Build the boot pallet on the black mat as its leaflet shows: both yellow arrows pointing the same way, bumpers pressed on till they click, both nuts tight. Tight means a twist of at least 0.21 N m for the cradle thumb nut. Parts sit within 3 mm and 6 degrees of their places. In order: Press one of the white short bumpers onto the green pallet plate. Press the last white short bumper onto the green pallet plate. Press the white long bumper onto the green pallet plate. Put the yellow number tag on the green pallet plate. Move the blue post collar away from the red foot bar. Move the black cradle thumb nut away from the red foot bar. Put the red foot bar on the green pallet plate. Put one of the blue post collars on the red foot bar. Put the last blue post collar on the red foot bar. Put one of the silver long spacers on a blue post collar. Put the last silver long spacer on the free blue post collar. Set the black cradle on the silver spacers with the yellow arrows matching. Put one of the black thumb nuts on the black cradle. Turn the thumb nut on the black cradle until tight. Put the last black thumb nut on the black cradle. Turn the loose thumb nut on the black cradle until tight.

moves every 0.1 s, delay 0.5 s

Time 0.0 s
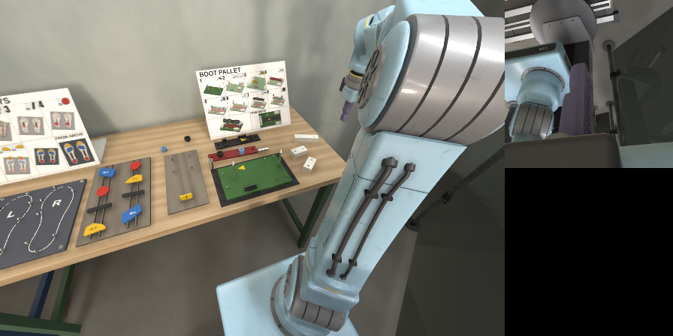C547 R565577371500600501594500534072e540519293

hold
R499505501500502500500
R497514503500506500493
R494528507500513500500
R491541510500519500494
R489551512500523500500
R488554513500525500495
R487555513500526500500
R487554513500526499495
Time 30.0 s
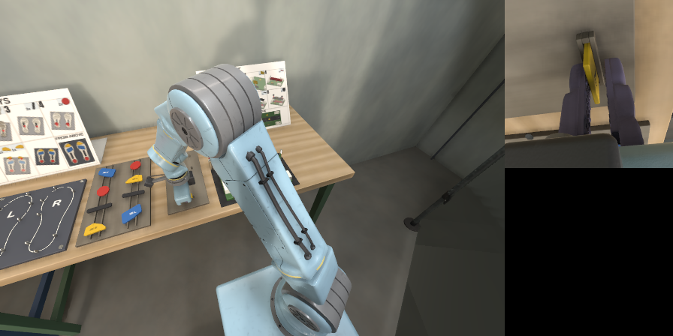C547 R442640347499600500535500406005e487534307

hold
hold
R500497500
R501492500500499500500
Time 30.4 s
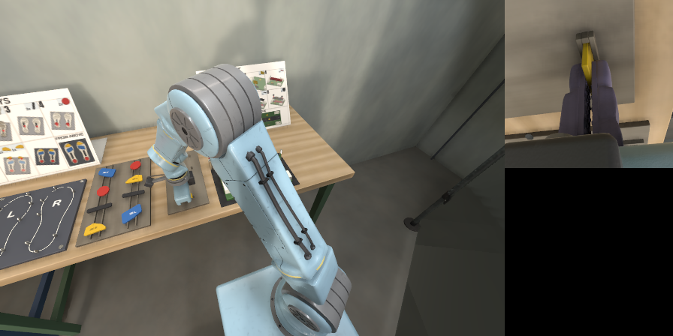C547 R442640347500600500534500406003e487534307

R505483497500493500500
R511476493500484500500
R522470487500471500500
R530468483499459500500
R532473485499455500500
R530480489500455499500
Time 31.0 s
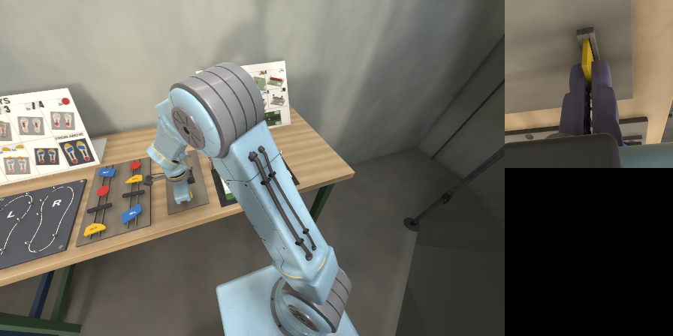C547 R442637347499600500536500407003e488533307

R529490497500456499500
R527499505500456500500
R526505510499455500500
R526507511500455500500
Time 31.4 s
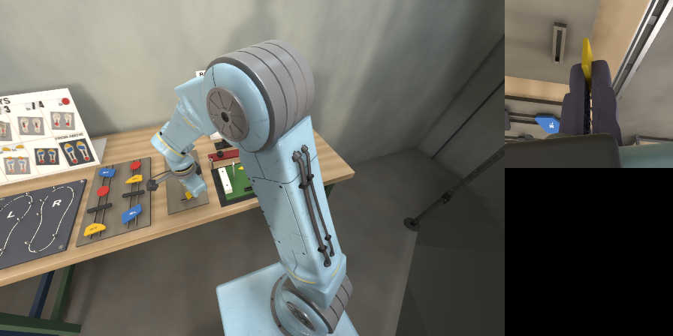C547 R452625341499600500576501435003e501526301

R526507513500456500500
R525508513500456500500
R526509513500456500500
R525508513501457500500
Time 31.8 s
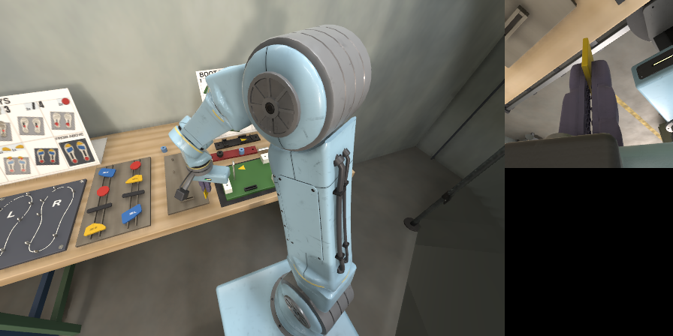C547 R464622341499600500600501496003e512522297

R525508513501456500500
R526508513500455500500
R527508513500455500500
R526508513500456500500
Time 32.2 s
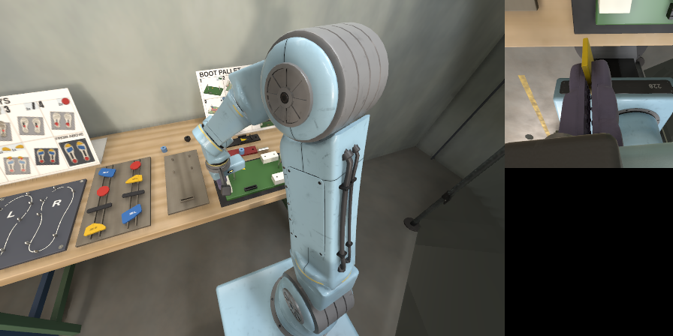C547 R476625346499600500581501559003e517521299

R524509512500458500500
R521510511500464500500
R513509507500477500500
R506507503500488500500
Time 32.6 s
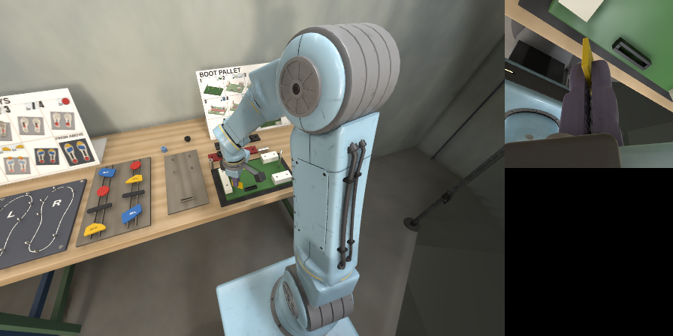C547 R487628352499600500527500596003e521522303

hold
hold
hold
R500501500
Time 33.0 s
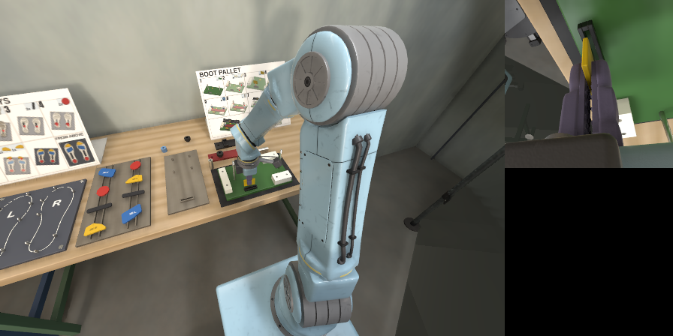C547 R496632357499600500472500596003e526523308

R500503500501501500500
R500506499
R499507499
R499508500
R500507499
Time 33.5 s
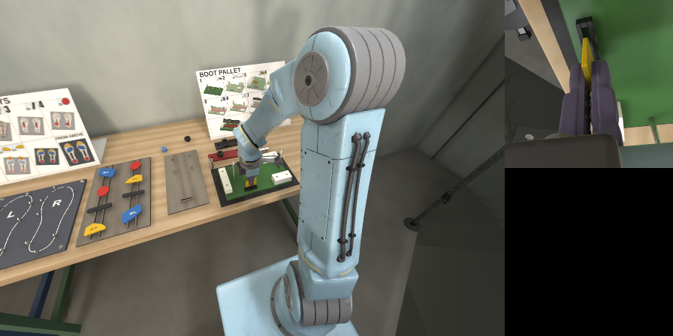C547 R497634358499600500466500594003e527524310

R501506499
hold
R501502499500500500500
hold
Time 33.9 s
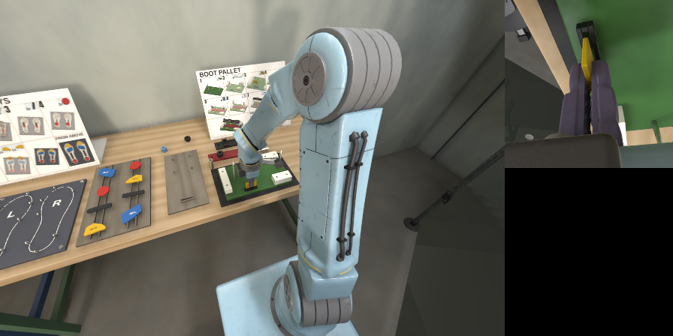C547 R497636358500600501467499594003e526524311

hold
R501500499499500500514
R501500499499500500510
hold
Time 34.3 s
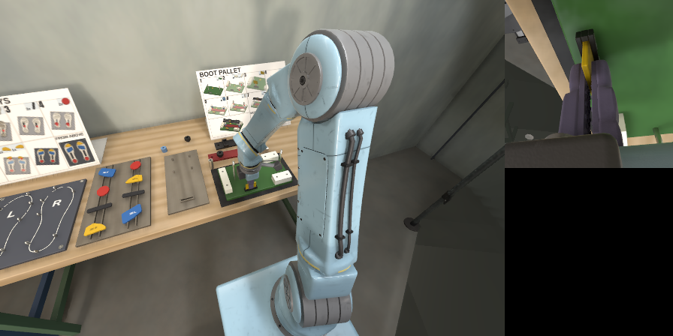C547 R497638357499600501467499594003e526525313

hold
hold
R500498499
R500495499
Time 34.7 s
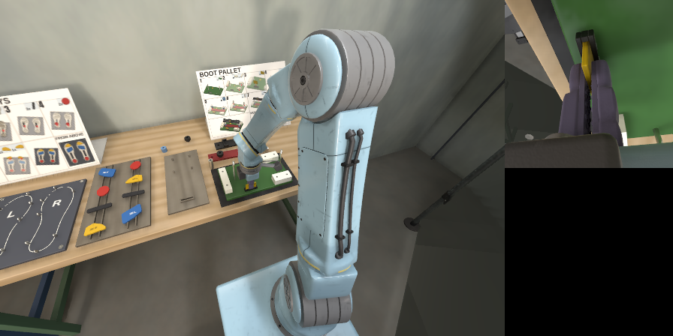C547 R497638357499600501466498594003e526525313

R500485499
R500476501500500500503
R500474510500502500500
R498478523500504500505
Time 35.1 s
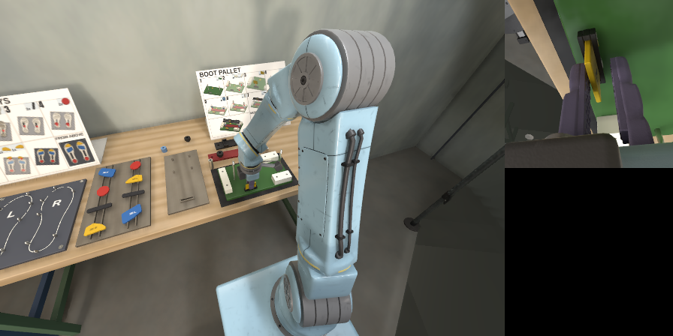C547 R497638357499600501467499594016e526525313

R495490539500506500500
R494502551500508500506
R494510557500509499500
R494511556500509499505
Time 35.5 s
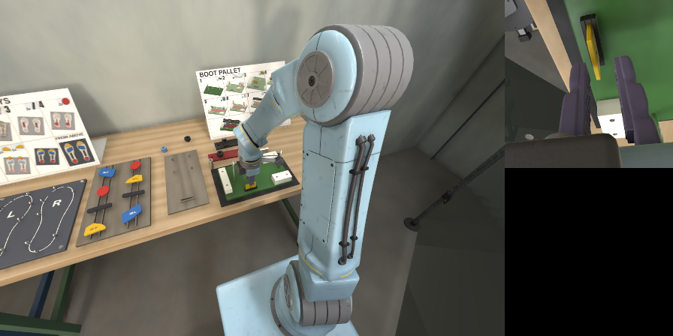C547 R497631358499600501467499594019e527523308

R494510556500509500500
R494510554500509500500
R496508539500507500500
R496505526501504500500
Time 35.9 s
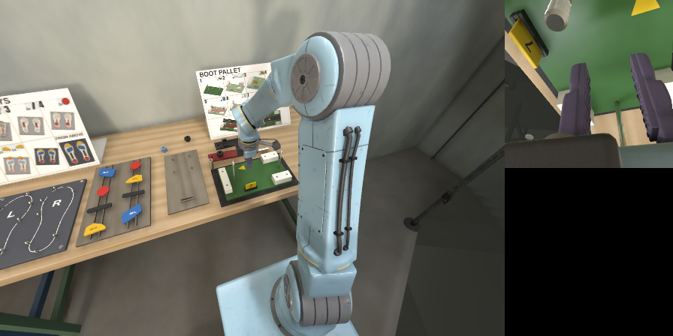C547 R495628375499600501476499597030e527526315

R498502513
R499501504500501500503
R500500500500500500500
hold
